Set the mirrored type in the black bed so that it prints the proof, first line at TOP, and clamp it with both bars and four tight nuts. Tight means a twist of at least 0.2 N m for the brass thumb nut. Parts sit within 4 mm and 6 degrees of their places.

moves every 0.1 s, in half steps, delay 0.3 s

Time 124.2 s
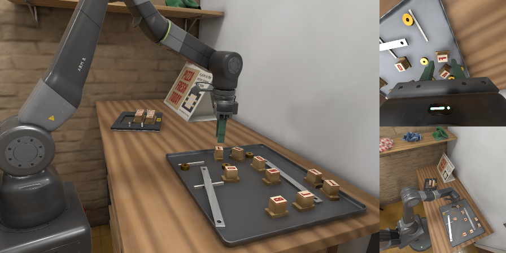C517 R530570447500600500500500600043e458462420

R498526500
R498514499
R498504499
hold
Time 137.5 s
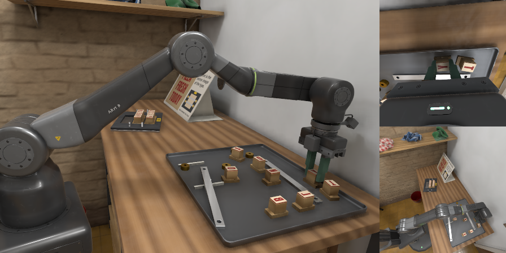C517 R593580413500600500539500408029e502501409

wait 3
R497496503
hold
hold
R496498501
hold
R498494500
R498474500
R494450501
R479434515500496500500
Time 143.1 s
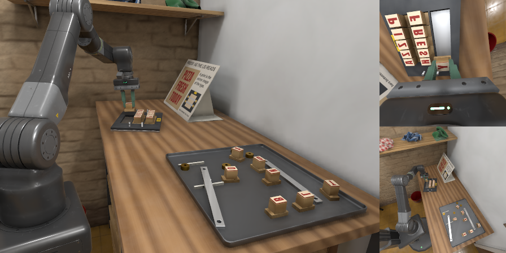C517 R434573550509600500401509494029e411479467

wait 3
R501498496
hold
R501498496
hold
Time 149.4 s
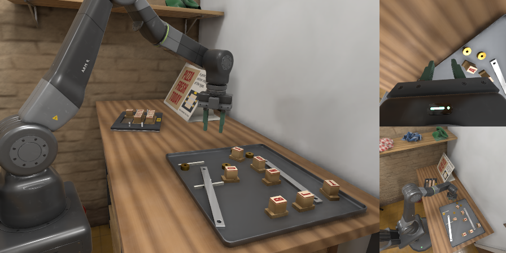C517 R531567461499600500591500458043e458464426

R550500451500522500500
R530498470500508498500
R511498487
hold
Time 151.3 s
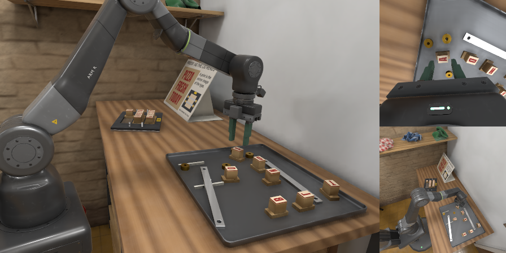C517 R546572447500600500572500431043e469469422

R498514499
hold
hold
R498498500500500500460
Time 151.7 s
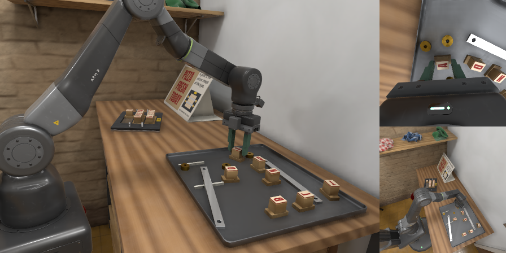C517 R545580447500600500572500431043e471471424

R500498500500500500460
R500498500500500500460
R498498499
R498498499500500500490
R498498499500500500490
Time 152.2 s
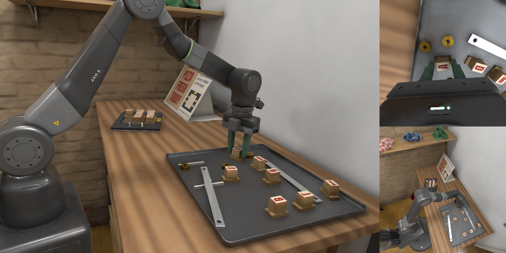C517 R546580448500600500572500431033e471472424

R498498500500500500490
hold
hold
hold
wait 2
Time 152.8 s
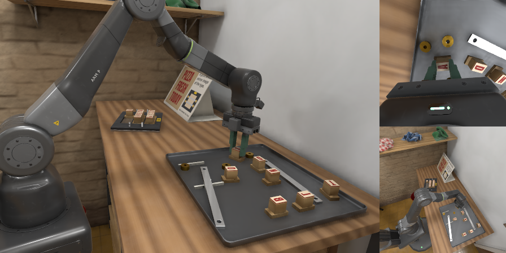C517 R545579448500600500572500431029e471472424

R500472498
R496446501
R477430516500494498500
R457436535500484500500
R440458549500462500500
R431484558500444500500
R431496558500436498500
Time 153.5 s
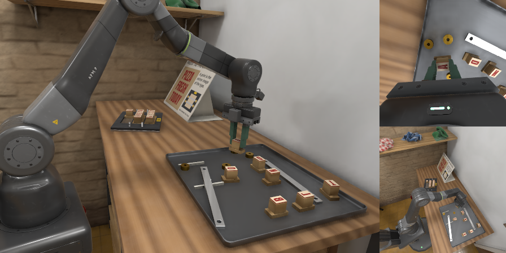C517 R541567451500600500576500435029e464466422

R435498555500432498500
R438498550500430500500
R440498549500430500500
R440498549500432500500
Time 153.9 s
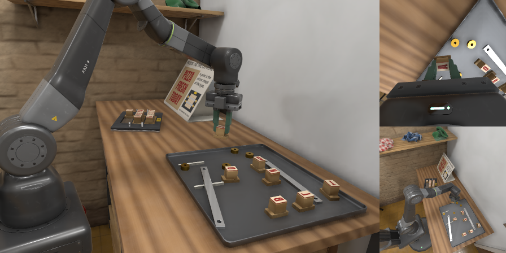C517 R527565463502600499597498475029e454462425

R438498550500432498500
R438500552500432498500
R438498550498432500500
R440498549498432500500
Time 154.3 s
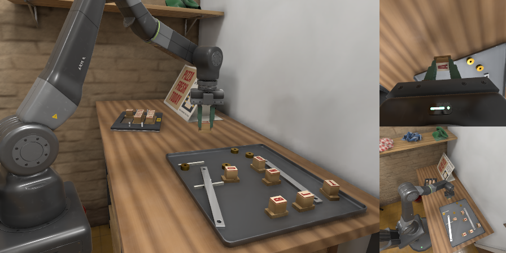C517 R516565473502600500598498520029e447460428

R440498549500430498500
R438500550500430498500
R438498550498432499500
R440498551498432500500
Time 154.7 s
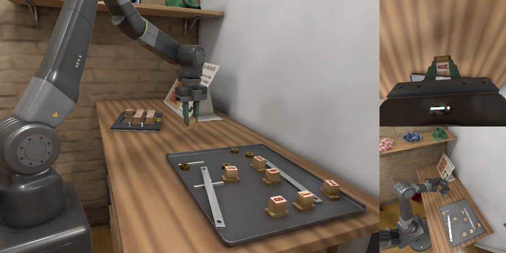C517 R503565484503600500576498565029e441459431

R440498551498432500500
R440500549498432499500
R439500547498432499500
R439498547498432499500
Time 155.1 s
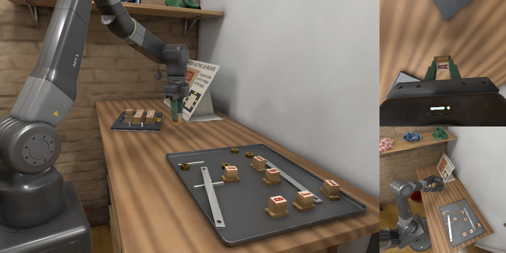C517 R490565495504600500534498594029e435460435

R440498549496430499500
R440498549496430499500
R440498549498432499500
R439498547498432499500
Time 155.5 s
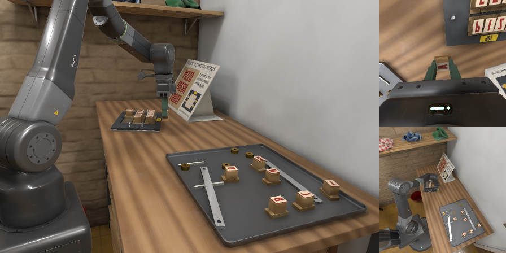C517 R477565506506600500483501599029e429461440

R440498549496432499500
R440498549496432499500
R440498549496432499500
R441498547496432499500
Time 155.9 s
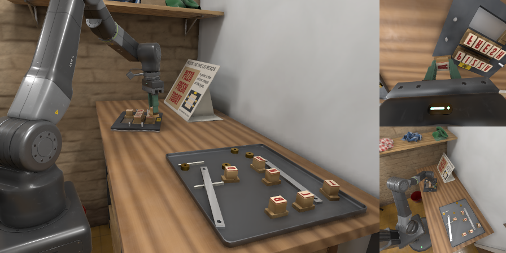C517 R463565519507600500432505573029e424463445

R440498549496432499500
R435498555496432499500
R430502558496436499500
R431518556498454499500
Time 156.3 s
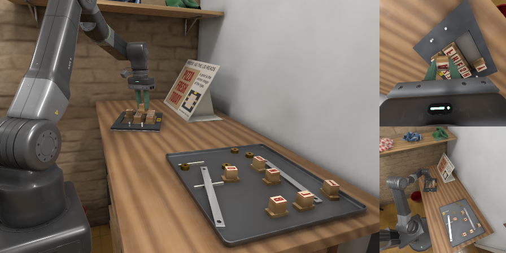C517 R452565528508600500407507536029e419466451

R440536549498474500500
R464544529
R488542509
R499524496502500500500
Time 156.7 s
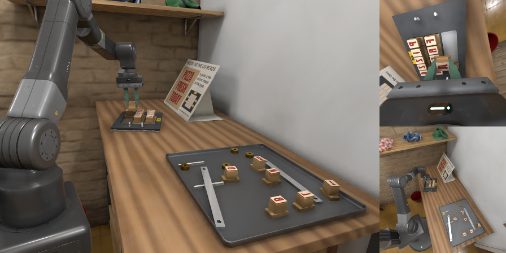C517 R437568541509600500400509497029e412472460

hold
R500498498
hold
R501500498
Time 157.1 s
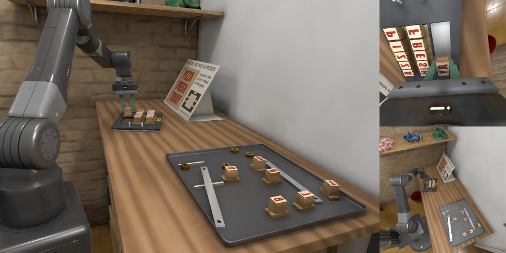C517 R434575543509600500401509494029e412475462

R501502498
R501504498
R501506498
R500508498
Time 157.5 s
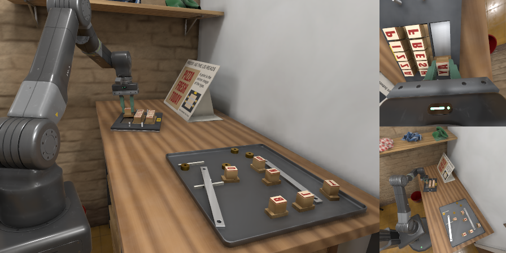C517 R434576543509600500401509494029e412475462

R497504497
R495502497500500502500
R498504499499500506500
R500506498498500511500
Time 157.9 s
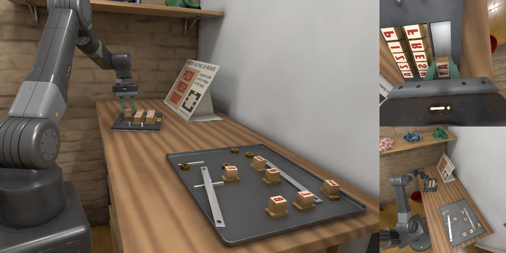C517 R434577543509600500401509495029e412475463

R500508500501500512500
R500506500500500510500
R500502500
R498502500500500502500
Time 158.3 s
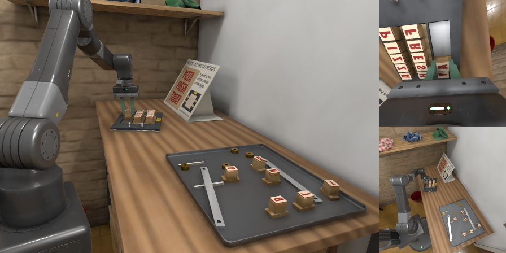C517 R434578543504600500400504494029e413476464

hold
hold
R500498498500500500500
hold
